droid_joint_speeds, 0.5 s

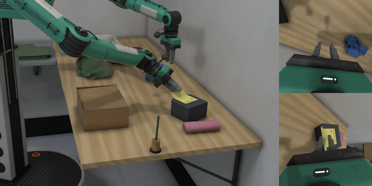R joints 55 3 -89 55 4 -52 21, 764 37 860, 78 1 -62, 57 -41 71, 18. L joints 60 32 -71 72 65 -84 -98, 682 245 931, 0 1 -100, -70 71 1, 30. Torso joints 798. Base. Camera 1021 -1601 1523, -24 89 -38, 96 26 2

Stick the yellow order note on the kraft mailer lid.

[-0.01, 0.00, 0.00, 0.02, -0.01, -0.01, 0.01, 1.00, 0.00, 0.00, 0.00, 0.00, 0.00, 0.00, 0.00, 0.72, 0.000, 0.000, 0.000, 0.000]
